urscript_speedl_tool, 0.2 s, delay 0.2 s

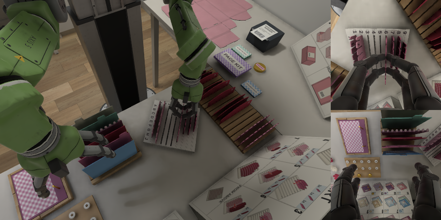R -177 425 110, 0 100 0, 83 0 56, 126, tips 18 -74 147, 18 74 147, -18 74 147, -18 -74 147. L 81 571 339, -2 99 -10, 98 0 -20, 0, tips 19 5 145, 18 -6 145, -18 -6 146, -18 6 145. Base. Camera 654, 3 86 51, 100 -4 0

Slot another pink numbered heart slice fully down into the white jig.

speedl(in_tool([0.000, 0.000, 0.000, 0.00, 0.00, 0.00]), a=5) # right
rq_move(0) # right
set_thumb([0.000, 0.000, 0.000]) # right
set_index([0.000, 0.000, 0.000]) # right
set_middle([0.000, 0.000, 0.000]) # right
set_ring([0.000, 0.000, 0.000]) # right
speedl(in_tool([0.005, 0.000, 0.010, 0.03, -0.03, 0.00]), a=5) # left
rq_move(255) # left
set_thumb([0.000, 0.000, 0.000]) # left
set_index([0.000, 0.000, 0.000]) # left
set_middle([0.000, 0.000, 0.000]) # left
set_ring([0.000, 0.000, 0.000]) # left
set_base([0.000, 0.000, 0.00])
